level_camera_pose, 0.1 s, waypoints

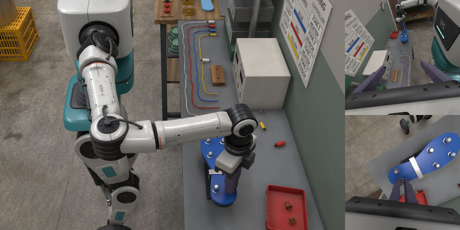R 164 860 622, 2 100 0, 60 -1 80, 13. L 24 594 1314, 24 66 -72, -97 11 -22, 128. Base. Camera 956, 0 69 73, 100 0 0
R541715406502600500560499580013 L506649579524566428403511478128 B500500500

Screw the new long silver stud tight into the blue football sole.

R541715405502600500591498542000 L506649578 B501500500
